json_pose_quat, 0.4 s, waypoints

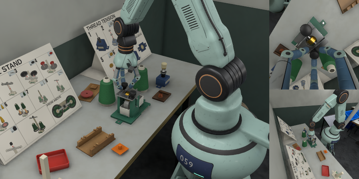R -13 -407 129, 1 0 -100, 48 -88 1, 33, tips 0 -25 147, 21 12 146, -21 12 146. Base. Camera 806 410 808, -63 -58 -52, -69 72 3
{"arm": {"position": [-0.013, -0.407, 0.129], "rotation": [0.003, 0.969, 0.246, 0.003], "gripper": 0.033, "thumb": [0.000, -0.025, 0.147], "index": [0.021, 0.012, 0.146], "middle": [-0.021, 0.012, 0.146]}, "base": [0.000, 0.000, 0.000]}

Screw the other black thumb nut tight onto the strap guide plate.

{"arm": {"rotation": [0.003, 0.751, 0.661, 0.000]}}
